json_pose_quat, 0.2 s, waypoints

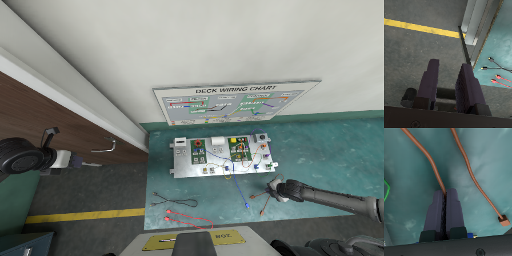R 123 -441 36, -6 13 -99, -93 -38 0, 3. L 300 450 337, 0 0 -100, 0 -100 0, 24. Base. Head -4 69. Camera 216 -4 851, 36 -2 -93, -6 -100 0
{"right": {"position": [0.123, -0.441, 0.036], "rotation": [0.037, -0.828, 0.557, 0.058], "gripper": 0.003}, "left": {"position": [0.300, 0.450, 0.337], "rotation": [0.000, 1.000, 0.001, 0.001], "gripper": 0.024}, "base": [0.000, 0.000, 0.000], "head": [-0.063, 1.201]}

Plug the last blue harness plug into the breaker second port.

{"right": {"position": [0.125, -0.440, 0.014], "rotation": [0.001, -0.830, 0.558, 0.003], "gripper": 0.000}, "left": {"rotation": [0.000, 1.000, -0.002, 0.001]}, "head": [-0.054, 1.196]}
